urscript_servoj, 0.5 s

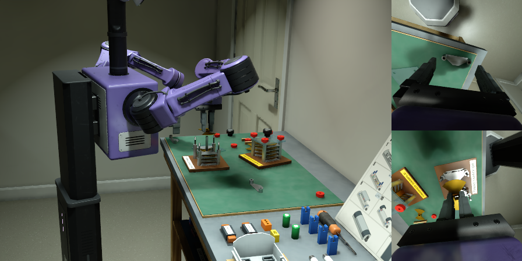R joints 123 36 74 125 -38 -95 35, 356 -69 155, 0 0 -100, -97 24 0, 15. L joints 134 69 43 138 -57 -91 80, 353 236 70, 0 0 -100, 15 99 0, 94. Torso joints 731. Base. Camera -423 -1548 673, 42 85 -30, 90 -44 2
servoj([2.1454, 0.6251, 1.2868, 2.1746, -0.6548, -1.6498, 0.6095]) # right
rq_move(214) # right
servoj([2.3449, 1.1999, 0.7446, 2.4032, -0.9869, -1.5806, 1.3985]) # left
rq_move(0) # left
set_torso([0.731])
set_base([0.000, 0.000, 0.0000])

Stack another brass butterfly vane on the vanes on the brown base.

servoj([2.0986, 0.6269, 1.2814, 2.1909, -0.7158, -1.6307, 0.6141]) # right
rq_move(235) # right
set_base([0.000, 0.000, -0.0002])
